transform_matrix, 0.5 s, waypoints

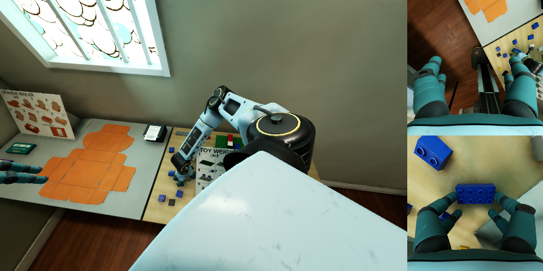R 331 -196 803, 0 0 -100, -29 -96 0, 60, tips 18 -37 131, 19 39 131, -19 33 131, -19 -34 131. L 458 153 1266, 0 0 -100, 0 -100 0, 112, tips 19 66 131, 19 -66 131, -19 -66 131, -19 66 131. Base. Head -52 54. Camera 99 -58 1563, 36 -46 -81, -79 -62 0
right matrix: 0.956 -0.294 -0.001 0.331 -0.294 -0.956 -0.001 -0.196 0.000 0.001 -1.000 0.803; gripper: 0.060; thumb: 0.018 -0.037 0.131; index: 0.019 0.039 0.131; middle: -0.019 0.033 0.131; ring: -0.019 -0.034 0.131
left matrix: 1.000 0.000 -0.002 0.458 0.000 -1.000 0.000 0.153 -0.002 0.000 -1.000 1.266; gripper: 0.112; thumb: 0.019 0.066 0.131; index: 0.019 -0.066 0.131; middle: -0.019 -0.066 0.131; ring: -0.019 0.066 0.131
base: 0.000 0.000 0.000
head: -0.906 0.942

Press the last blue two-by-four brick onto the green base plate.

right matrix: 0.956 -0.294 -0.001 0.331 -0.294 -0.956 -0.001 -0.197 -0.001 0.001 -1.000 0.803; gripper: 0.042; thumb: 0.018 -0.014 0.127; index: 0.019 0.006 0.123; middle: -0.019 0.009 0.126; ring: -0.019 -0.010 0.126
left matrix: 1.000 0.001 -0.002 0.458 0.001 -1.000 0.000 0.153 -0.002 0.000 -1.000 1.266
head: -0.904 0.941
